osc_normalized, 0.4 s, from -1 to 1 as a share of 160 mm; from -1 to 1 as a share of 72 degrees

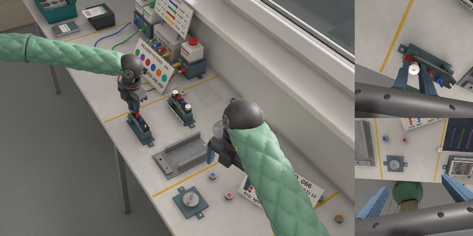R 656 -260 295, 0 0 -100, 0 -100 0, 110. L 780 240 84, 0 0 -100, -2 -100 0, 21. Camera 154 -476 1072, 53 42 -74, 66 -75 4

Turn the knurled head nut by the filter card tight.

[0.000, 0.000, 0.000, 0.000, 0.000, 0.000, -1.00, -0.001, 0.001, 0.002, 0.001, 0.000, -0.003, 0.35]
